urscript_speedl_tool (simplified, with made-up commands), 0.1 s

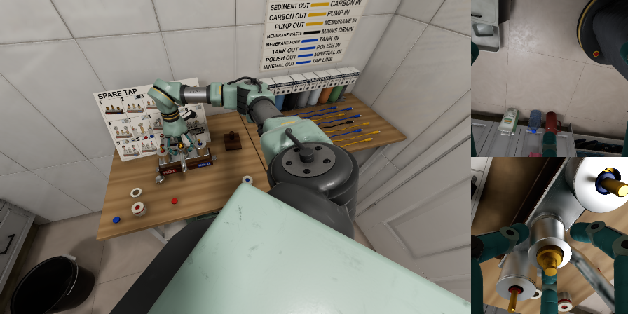R -221 543 495, 2 100 -5, 33 -5 -94, 48, tips 0 -32 146, 28 16 147, -28 16 147. L -476 314 -229, 0 100 0, 54 0 84, 142, tips 0 82 147, 71 -41 147, -71 -41 147. Base. Head -57 50. Camera 652, 0 77 63, 100 0 0

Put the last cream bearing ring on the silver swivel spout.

right: speedl(in_tool([-0.049, 0.028, -0.174, 0.03, 0.02, 0.00]), a=5)
right: rq_move(167)
right: set_thumb([0.000, -0.010, 0.000])
right: set_index([0.000, 0.000, 0.000])
right: set_middle([-0.018, 0.012, 0.002])
left: speedl(in_tool([0.000, 0.000, 0.000, 0.00, 0.00, 0.00]), a=5)
left: rq_move(0)
left: set_thumb([0.000, 0.000, 0.000])
left: set_index([0.000, 0.000, 0.000])
left: set_middle([0.000, 0.000, 0.000])
set_base([0.000, 0.000, 0.00])
set_head([0.00, 0.00])
